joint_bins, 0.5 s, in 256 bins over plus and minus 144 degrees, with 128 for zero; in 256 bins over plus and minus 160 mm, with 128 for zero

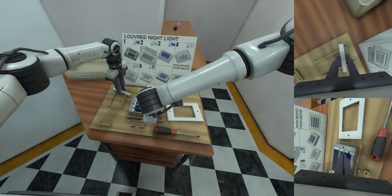R joints 104 5 -119 108 -120 72 27, 487 -2 862, 57 -4 -82, -82 7 -57, 2. L joints 87 18 -100 47 -85 80 -83, 620 188 829, 1 0 -100, 92 -38 0, 29. Torso joints 333. Base. Head 4 48. Camera 149 5 1300, 67 4 -74, 6 -100 0

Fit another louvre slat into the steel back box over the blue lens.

128 128 128 128 128 128 128 27 128 128 128 128 128 128 128 26 128 128 128 128 128 128
